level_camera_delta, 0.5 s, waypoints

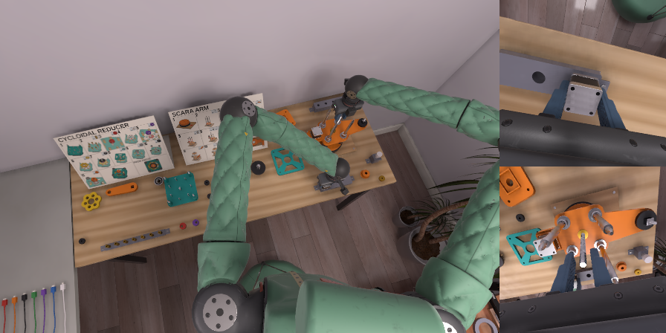R 391 1077 634, 0 100 0, 97 0 26, 24. L 356 1285 396, 0 100 0, -97 0 -26, 42. Base. Camera 1329, 0 94 35, 100 0 0

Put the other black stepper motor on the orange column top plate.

R444440530500494500543 L500499500500500500490 B500500500
